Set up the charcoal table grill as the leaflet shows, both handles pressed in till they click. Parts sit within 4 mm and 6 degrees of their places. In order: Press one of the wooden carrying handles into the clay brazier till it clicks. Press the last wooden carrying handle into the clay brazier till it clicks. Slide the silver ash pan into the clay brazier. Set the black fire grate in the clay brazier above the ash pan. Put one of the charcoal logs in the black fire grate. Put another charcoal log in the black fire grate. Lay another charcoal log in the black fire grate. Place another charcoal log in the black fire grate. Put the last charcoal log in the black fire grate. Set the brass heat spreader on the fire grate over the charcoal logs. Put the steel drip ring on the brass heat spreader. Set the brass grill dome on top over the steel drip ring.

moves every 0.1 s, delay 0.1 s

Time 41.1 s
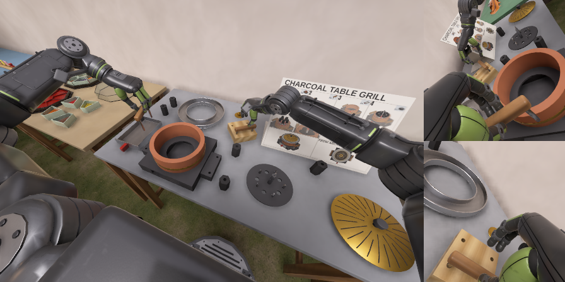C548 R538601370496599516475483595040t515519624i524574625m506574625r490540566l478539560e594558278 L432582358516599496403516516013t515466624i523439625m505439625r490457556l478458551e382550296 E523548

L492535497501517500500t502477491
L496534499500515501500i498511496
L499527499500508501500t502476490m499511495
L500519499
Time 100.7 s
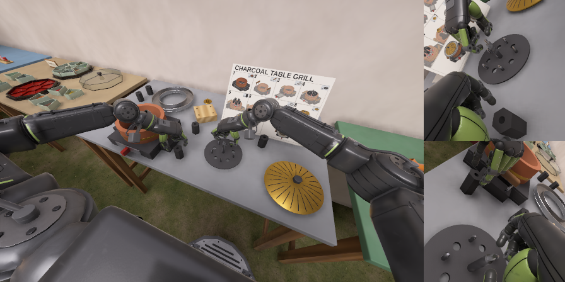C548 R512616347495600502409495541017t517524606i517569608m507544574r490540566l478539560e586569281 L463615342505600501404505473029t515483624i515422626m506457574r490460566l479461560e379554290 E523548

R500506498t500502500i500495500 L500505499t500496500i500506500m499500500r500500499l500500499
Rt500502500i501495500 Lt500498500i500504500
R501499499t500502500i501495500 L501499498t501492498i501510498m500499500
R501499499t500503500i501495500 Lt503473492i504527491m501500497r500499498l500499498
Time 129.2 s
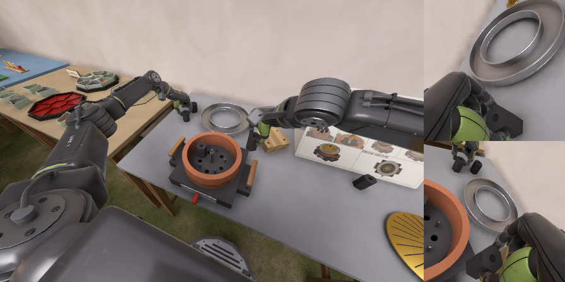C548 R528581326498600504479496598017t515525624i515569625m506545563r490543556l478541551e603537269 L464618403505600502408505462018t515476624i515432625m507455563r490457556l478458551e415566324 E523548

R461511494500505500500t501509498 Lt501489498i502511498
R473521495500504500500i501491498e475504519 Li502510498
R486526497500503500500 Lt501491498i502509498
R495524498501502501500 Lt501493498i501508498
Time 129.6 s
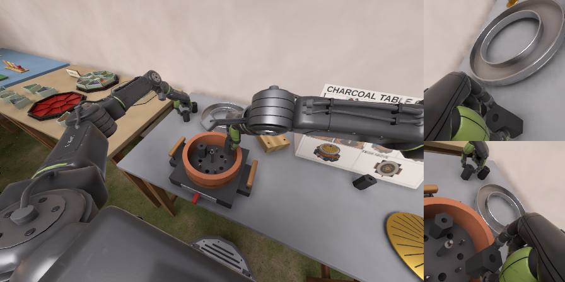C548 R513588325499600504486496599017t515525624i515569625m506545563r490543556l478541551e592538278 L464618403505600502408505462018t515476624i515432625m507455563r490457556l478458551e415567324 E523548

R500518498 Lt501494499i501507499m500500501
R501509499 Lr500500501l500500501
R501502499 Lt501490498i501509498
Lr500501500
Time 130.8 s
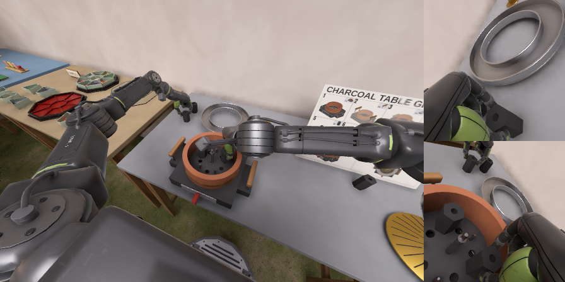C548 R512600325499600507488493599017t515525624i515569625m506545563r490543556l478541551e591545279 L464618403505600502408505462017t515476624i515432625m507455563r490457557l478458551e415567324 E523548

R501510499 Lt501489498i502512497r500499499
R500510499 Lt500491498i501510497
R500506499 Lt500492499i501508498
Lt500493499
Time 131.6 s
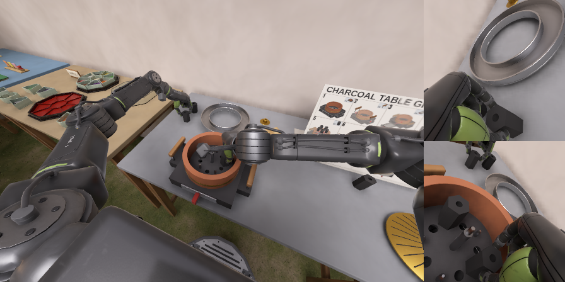C548 R512604325499600507488493599017t515525624i515569625m506545563r490543556l478541551e591548280 L464618403505600502408505462018t515476624i515432625m507455563r490457556l478458551e415567325 E523548

R501499498t500499500i501501500 L501482496501501500500t501489498i502511498
Rt500497500i500503500 L504472487501505500500
Rt500495500i500505500 L507465477500509500500
R501498499t500493500i500506500m500499505r500498503l500499502 L510464467500511501500t501490498
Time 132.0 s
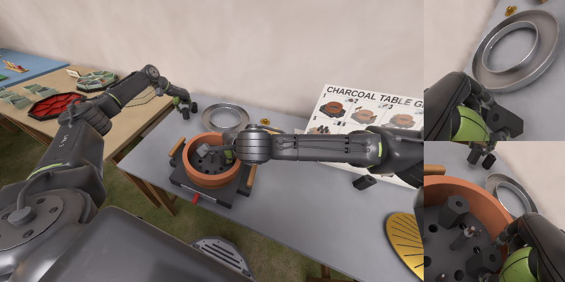C548 R512604325499600507488493599022t515522624i515572625m506545563r490543556l478541551e591548280 L465607398505600502405505469018t515476624i516432626m507455563r490457556l478458551e411563323 E523548

R500497499t500495500m500500506r500499503l500498505e500494500 L512466460500512500500t500492498i500508498
R500491499t500498500m500500506r500498506l500499504e499491500 L513470456499512500500t500494499i500507499
R501483498t500496500i500504500m500500506r500499504 L513474455499512500500t500495499i500505499m500500501r500501501l501501501
R506476498m500499505l501500502 L514476454499512500500m500501502r500501502l501501502
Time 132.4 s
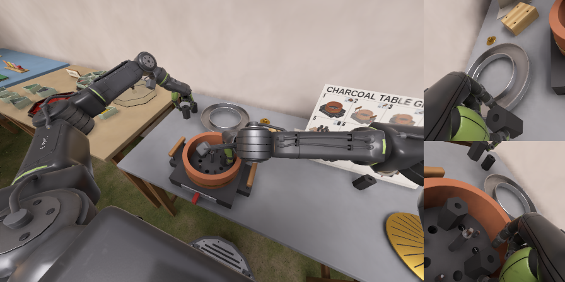C548 R512600325499600507488493599029t515517624i515577625m506544570r490541561l478540555e591544279 L471594380505600502401505486018t515477624i515432626m507455563r490457556l478458551e403559318 E523548

R513473497r500500502 L515478452499512500500t501496499i501504499m500501503r500501503
R527475495500499500500m500500502r500500502l500500502 L515480452499512500500t500497499i500503499m500501504r500501503l500501502
R541480493r500500502l500500502 L515482451499512500500r500501503l500501502
R549486492500499500500r500500502e540496465 L516485450499512500500t500493499i500506499
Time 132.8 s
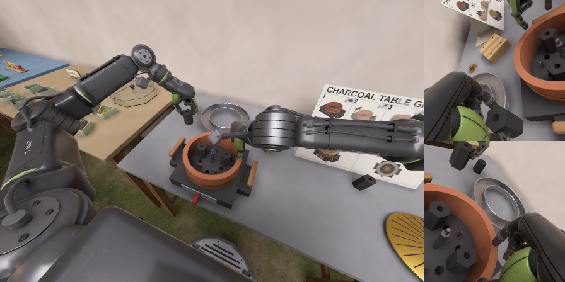C548 R524590323499600507488493599033t515514624i515580625m506543574r490541564l478540558e602540271 L477586360505600500400505504018t515477624i515431625m507456567r490459560l478460554e398558314 E523548

R551491492500498500500r500500502e538498461 L516488450499512500500t501489498i502511498r499500500
R552494492l501500501e535502459 L515491450499511500500t501483497i502516496m500499498r500499498l500499499e495495496
R551496492499499500500r500499501e533506457 L514495450500511500500t501486497i502515496l500499498
R551497492499499500500e528505456 L514502450500512500500t501487498i502513497m500500497r500499497
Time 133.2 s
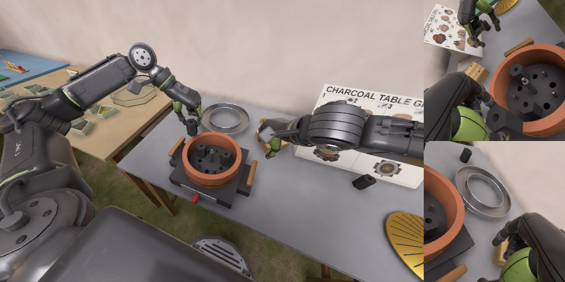C548 R546587320498600507486493599033t515514624i515580625m506544574r490541566l479540559e617540253 L483582338504600500403504522017t515476624i515432625m507456566r490458559l478459553e395556312 E523548

R552499492500499500500 L514510452499512500500t501491498i502510498m500500497l500499498
R552500492500499500500 L512519462499511500500t500493498i501508498
R552501492500499500500 L509526472499509500500t500495499i500506499m500499500l501500500
R551502493500498500500 L505524484499507500500t500496499i500505499m500500502r500500501l501501501
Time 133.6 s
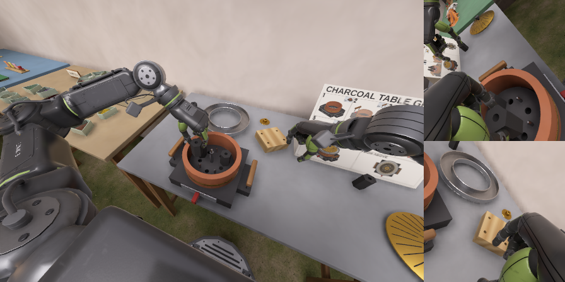C548 R570587317498600506484494599033t515514624i515580625m506544574r490540566l479540559e626544233 L488590321504600498407504538018t515477624i515432625m507456563r490458557l478458552e394558312 E523548

R551503493 L502518494500505500500m500500504r500501502l501501502
R551504493500499499500e506506467 L500510498r500501503l500501502
R551504493500499499500e504504470 Li501504499m500501503
R551505493e502504475
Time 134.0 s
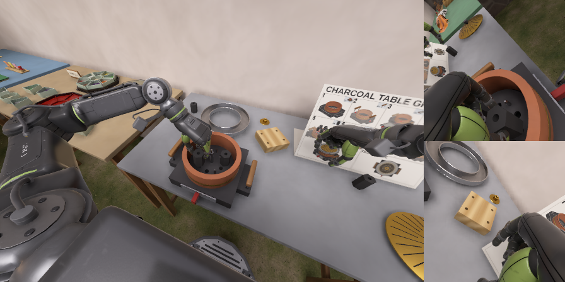C548 R592590314499600506482494598033t515514624i515580625m506544574r490540566l479540559e629548218 L488596319504600498409504542018t515477624i515432626m507456567r490459560l478460554e395560312 E523548

R551507492500499500500 Lt501494499i501505499l500500501
R550508493500498500500 Lt501491499i501508498m500500499l501500500
R550510493 Lt501488498i501511497m500499498r500499498l500499499
R550512493500499499500 Lm500500497l501499498
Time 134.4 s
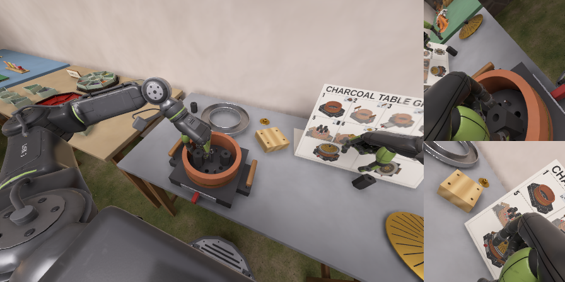C548 R615594311498600505480494598033t515514624i515580625m506544574r490540566l479540559e629550210 L488595320504600498409504542017t515476624i515432625m507456567r490458560l479460554e394560312 E523548

R549514493500498499500 Lt501490498m500500497r500499497l500499498
R545518494 Lt501491498i501509498m500500497l500499498
R538520495 Li501508498m500499498r500499498
R524518497 Lt500492498
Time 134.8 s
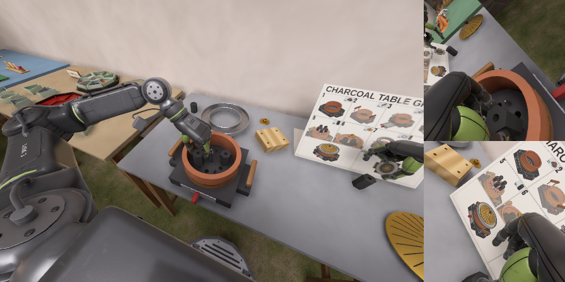C548 R633601308498600505479495598033t515514624i515580625m506544574r490540566l479540559e629552208 L488595320504600498409504542018t515477624i515432625m507456564r490457557l478458552e394560312 E523548

R511515498500499499500
R503508499 Lt500491498
L499499499t501488498i502511498
Lt501486497i502512497
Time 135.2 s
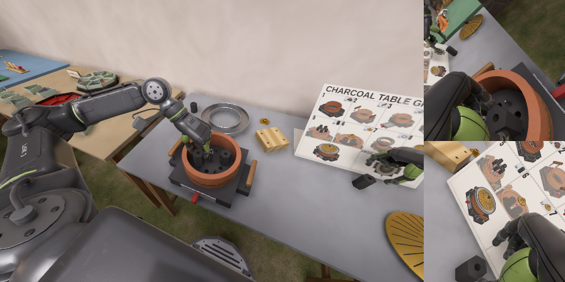C548 R639606307499600505478495597033t515514624i515580625m506544574r490540566l479540559e629554209 L488595320504600498409504542018t515477624i515432625m507455563r490457556l478458551e394560312 E523548

hold
R499499499 Lt501488498i501512497
Lt501490498i501511498
R498499499 L498499500i501510498
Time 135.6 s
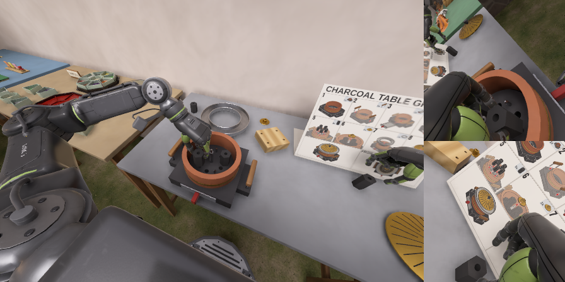C548 R638606307499600505478495597033t515514624i515580625m506544574r490540566l479540559e629554209 L488595320504600498409504542018t515476624i515432625m507455563r490457556l478458551e394560312 E523548

R497499500 Lt501492498i501508498
R498499500 Lt501494499i501506499
Lt501495499i501505499m500500502r500501501l501501501
Lt500495499m500500503r500501502l501501502
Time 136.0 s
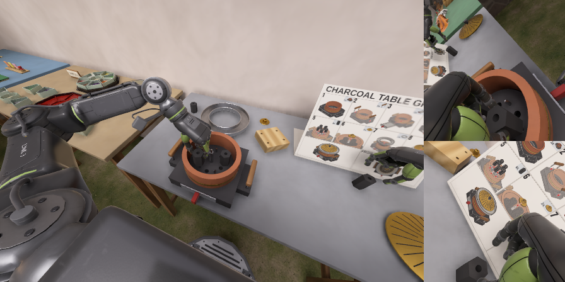C548 R638607308499600505478495597033t515514624i515580625m506544574r490540566l479540559e629554209 L488595320504600498409504542018t515477624i515432626m507455563r490457557l478458551e394560312 E523548

Li500505499m500501504r500501503l501501503
R500502499501500500500e501496500 L499501499499500500500t500496499i500504499
R501508497e500498499 L499504499498499500500t500495499i500505499r500501502
R501513496 L500506500498498500500t501494499i501506499
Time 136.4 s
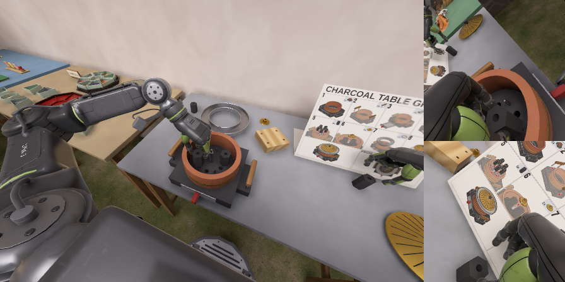C548 R638608307499600505478494597033t515514624i515580625m506544574r490540566l479540559e629554209 L488596320504600497409505541018t515477624i515432626m507456567r490458560l479459554e394560312 E523548

R501518496 L499508500t500491498i501508498r499500500
R500517498t500512500i499489500 L499509499i501509498m500499498r499499498l500500499
R499514499t501511499i501489499m500500499r500500499 L499510499l500499498
R499509499t500503500i500497500m499500500r500501500 L499511499t501490499m500499497r500499497
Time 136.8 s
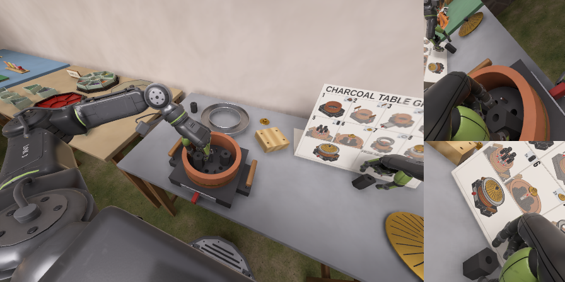C548 R639616306499600505478495597022t515521624i515572625m506543574r490540566l479540559e629556209 L488600320504600496408505540018t515476624i515432625m507456566r490458559l478459553e394561311 E523548

Rt500503500i500496500m500500501 L499511499l500499498
Ri499502500m500500501 L499507499t501491499m500500498r500499498
Lt501492498i502508498
Rt501510498i501489498m500500499r500500499 L499500499t500494499i501506499m500500501r500500501l500501500
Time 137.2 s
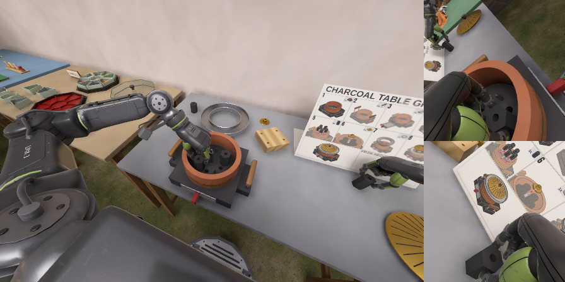C548 R639617306499600505478494597020t515523624i515572625m506543575r490541566l479540559e629556209 L488604320504600496408505540018t515476625i515432625m507455563r490457557l478458551e394562311 E523548

R499499500t502525492i504473492m500500497r500500497l500500498 Lt500496499i501505499m500500502r500501502l501501502
Rt504537484i506461483 Lm500501503r500501503
Rt503533487i505467487m500500497r500500497l500500497 Lm500501503l501501502
Rt503529490i504470489m500500497r500500497 Lt501495499
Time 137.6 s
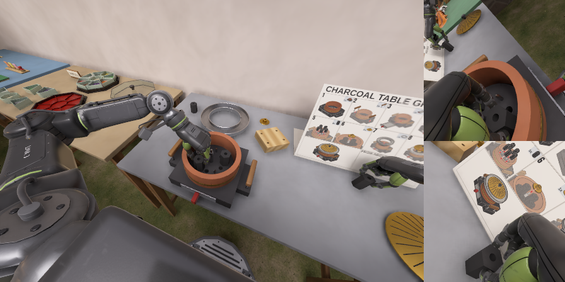C548 R639617306499600505478494597015t515526624i516569625m506543572r490541563l479540557e629556209 L488604320504600496408505540018t515477624i515432625m507456566r490458559l479459553e394562311 E523548

R499495499t502523493i503475492m500500497l501501498 Lt500497500i500503500m500499500
R498488499500499500500t502518495i500480494m500500497r500500497l501501498 Lt500499500i499500500m500499499r500500499l500499499
R490482500500497500500t505514496i494484495m500500497l500501498 Lt500502500i500498500
R478479501500495500500t506511498i499488497m500500497r500500497l500500498 Lt500504500i500496500m500500499
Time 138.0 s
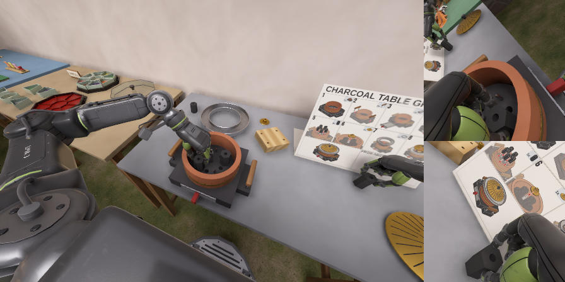C548 R637613307499600505475494597016t515525624i515568625m506543568r490541560l479541554e629555209 L488604320504600496408505540020t515477625i515430626m507455566r490458559l478459553e393562311 E523548

R466479502500492500500t503508498i500492498m500500497l500500498 L499499500t500507500i501493500m500501501r500501502l500501501
R457480503500490500500t501506499i501495499m500500497r499501498l500500498 Lt500505500m500501505r500500502l500501502
R451481504500490500500t499506499m500501498 L499495500m499500506r500500502l501502503
R449483504500489500500t499508499i501494499l500501499 L499488499m499500506r500500502l501502503
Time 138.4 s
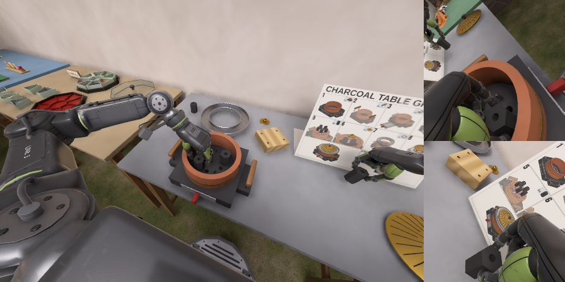C548 R619605308498600505463494593018t517524624i515569625m506544564r490541557l479541552e629554209 L488603320504600496408505540028t515483625i515423626m507456570r490458561l478460555e394562311 E523548

R449484504500489501500t500511497i501491498r500502499e501494512 L500477501500497500500t500504500i499496500r500500502l501501503
R449485504500490501500t500512497i501490498m500501499e500492515 L500466504500493500500m500500502r500500502e501494502
R449485504500489500500i501489498 L499462513500488500500t500503500m500500501r500500502l500500502e499487501
R450486503500489500500l500500499 L498466524500485500500i500499500r500500502
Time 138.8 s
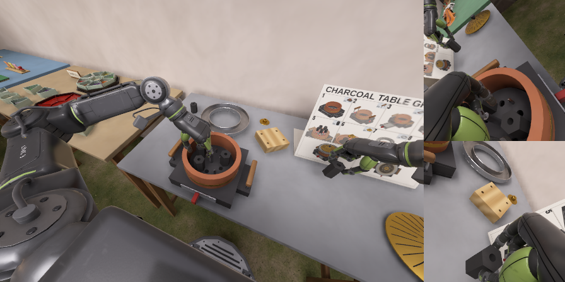C548 R597599311497600505448494585017t516525624i515569625m506545563r490543557l478542552e629551216 L488591323504600496405505530034t515487625i515420626m506456574r490459563l479461558e394558312 E523548

R450485503500490501500i502488497r500500499 L498472535501483499500
R449487504500490501500t500510498i502489497 L498481543501482499500r500501501l500499501
R449486504500489500500t500508499i502491498 L498489546501482500500r500501501
R450486504500489500500i501491498 L498495547500483500500
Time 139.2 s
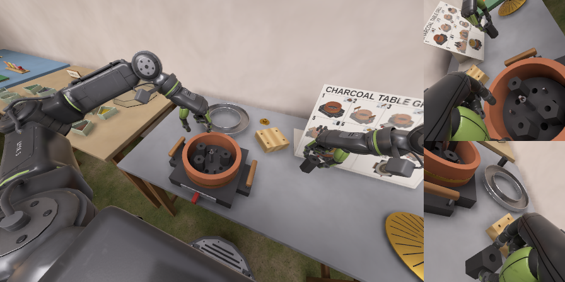C548 R574593313496600504435494576018t516524624i515569625m506545563r490543556l478542551e628549227 L487582341505600498400505504034t515487624i515420626m506456574r490459565l478461559e396556314 E523548

R450486504500489501500t500511498i501490498e491491533 L498499548501483500500r500500501
R450486503500490501500t500510498i501491498e488490535 L498502547501482500500r500500501
R449486503500490500500t500509498i501492498e485489537 L499504547501482500500
R450486503500489500500t500507499i501493499e482490537 L499506547502482500500e514499509
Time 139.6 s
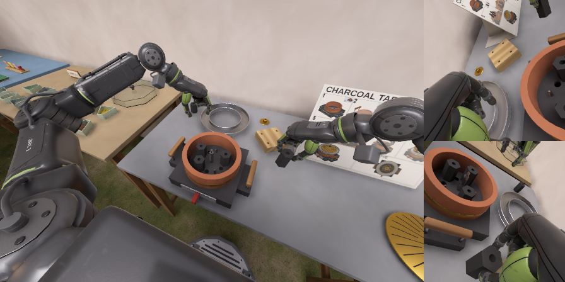C548 R552587315495600503424494564018t515524625i515569625m506545563r490543556l478542551e623545243 L487583363506600499403505477034t515487624i515420626m506456574r490460566l478461559e401557318 E523548

R450486503500489501500t501506499i501494499m500499501r500500501l501500501e480492538 L499508547501482500500e513499511
R450485504500490501500m500499502r500500502l501499502e477491537 L499509546501482500500
R452486504500490500500t500505499i500495499m500499503r500499502e474490536 L499512545501482501500
R456487503500490500500t500504499i500496499m500500503r500499502l500499502e474492532 L499514545502483501500
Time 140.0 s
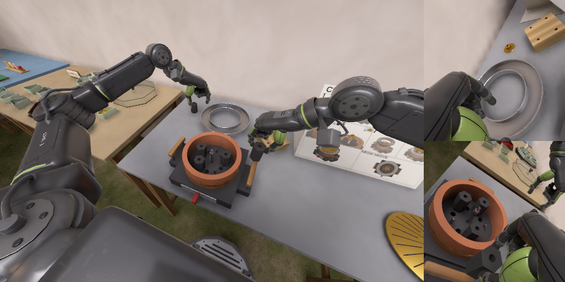C548 R530581318494600501414494551018t516524625i515569625m506544565r490542558l479541552e613540259 L486588383505600501413505451034t515487624i515420626m506456574r490460566l478461559e408557322 E523548

R463488502500492501500t499503499m500500503r500499503l500499502e477493525 L499515543502483500500
R475491501500495501500t500503499m500500503l500499503e483496517 L500517540501483500500
R486494499501497501500t500507499i501494499 L501518531501486501500
Rt501512498i502490498m500500499r500500499l500501500 L501515519502490501500
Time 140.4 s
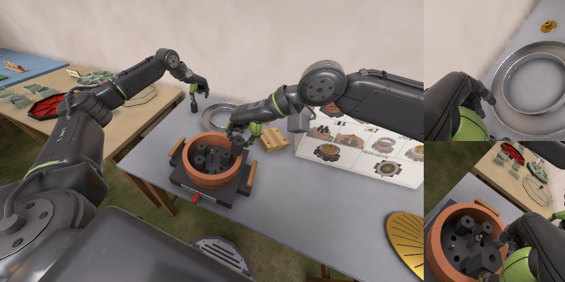C548 R517577319494600501410494543018t515523624i515569625m506544568r490541561l478540555e605537267 L486595401504600502427505432034t515487624i515420626m506456574r490460566l478461559e417558327 E523548

Rt501515497i502487497m500500497r500501497l501501498 L501510509501494500500
R501499498500500500500t501513497 L500504502
Rt500511497i501488497m500500497r500501497l501501498
R500499499t500509498i501490498m500501498l500501498
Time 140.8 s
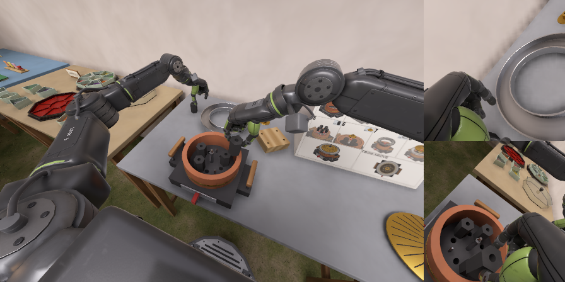C548 R517577319493600501410493542017t515525624i515569625m506544565r490542558l479541553e605538267 L486598404504600503431505428034t515487624i515420626m506456574r490460566l478461559e418559327 E523548

Rt500508498i501491498m500501498
hold
Rt501507499i501492499
R502499498t501508498 L502498498
R503499498t501509498
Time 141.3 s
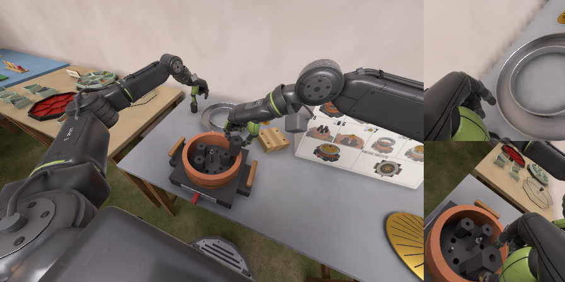C548 R517577319493600501410493543018t515524624i515569626m506545563r490543557l478542552e605538267 L486598404504600503431505428034t515487624i515420626m506456574r490460566l478461559e418559327 E523548

Rt500507499i501493499 L502498498
Rt500505499i501494498m500500502r499500501l500500501
Rt500503500i501495499m500499503r500499502l500499502
Rt500503499i500497499m500499504r500499503l500499503
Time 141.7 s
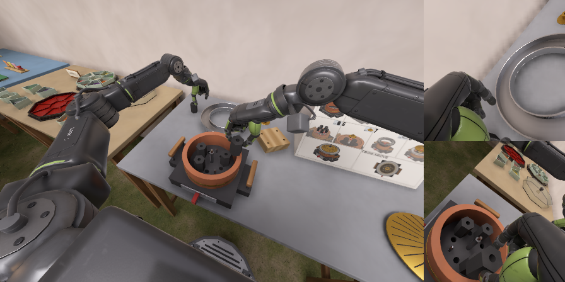C548 R518577319493600501410493543018t515524624i515569625m506545565r490542557l478541552e605538267 L486598404504600503431505428034t515487624i515420626m506456574r490460566l478461559e418559327 E523548

Rt500505499i500496499m500499504r500499503l501499503 B505507500
Rt501508499i501494499m500500502l501500501 B513520500
Rt501510498i502491498m500500499r500500499l501500499 L498500502500500500500 B520531500
Rt501513497i502488497m500500497r500501498l500501498 L495503505 B524537500
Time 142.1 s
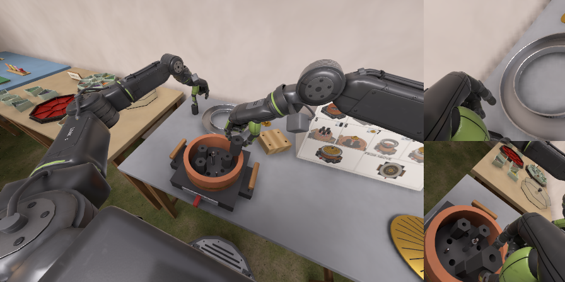C548 R517577320493600502410493543017t515524624i515569625m507544567r490541560l479540554e604538269 L486597405503600504430505428034t515487624i515420626m506456574r490460566l478461559e417559330 E523548

Rt500511497r500501497 B524536500
Rt501510498i501489498m500501497l500501498 B518527500
Rr500501498 B509513500
Rt501511498l500500498 L506492490
